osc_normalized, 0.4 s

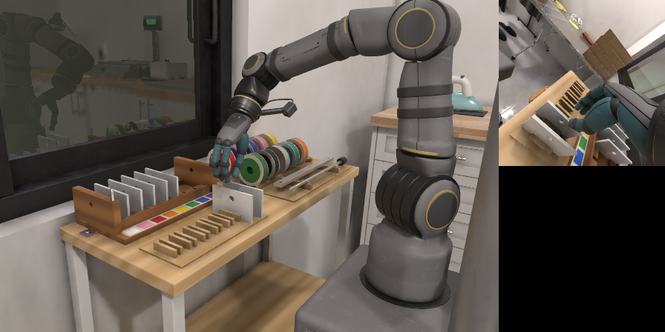R 376 89 75, 0 5 -100, 0 100 5, 18, tips 13 24 104, 17 54 106, 4 54 105. Base. Camera -76 667 322, 55 -78 -30, -81 -58 2

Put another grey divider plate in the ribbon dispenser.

[-0.003, 0.001, -0.004, 0.000, 0.000, 0.000, 0.57, 0.000, 0.000, 0.000, 0.000, 0.000, 0.000, 0.000, 0.000, 0.000, 0.000, 0.000, 0.000]
